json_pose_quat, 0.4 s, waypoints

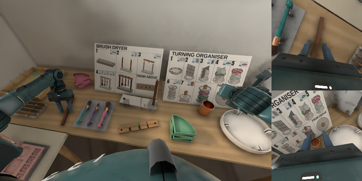R 513 -329 212, 75 -33 -57, -41 -91 -2, 37. L 422 469 20, -34 -9 -94, -25 97 0, 40. Base. Head 10 46. Camera 109 13 577, 69 12 -72, 17 -99 0
{"right": {"position": [0.513, -0.329, 0.212], "rotation": [0.090, 0.866, -0.192, 0.452], "gripper": 0.037}, "left": {"position": [0.422, 0.469, 0.020], "rotation": [0.176, 0.123, -0.976, 0.024], "gripper": 0.040}, "base": [0.000, 0.000, 0.000], "head": [0.167, 0.799]}

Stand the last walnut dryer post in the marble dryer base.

{"right": {"position": [0.513, -0.328, 0.212]}, "left": {"position": [0.421, 0.468, 0.009], "rotation": [0.175, 0.123, -0.977, 0.024]}, "head": [0.164, 0.798]}
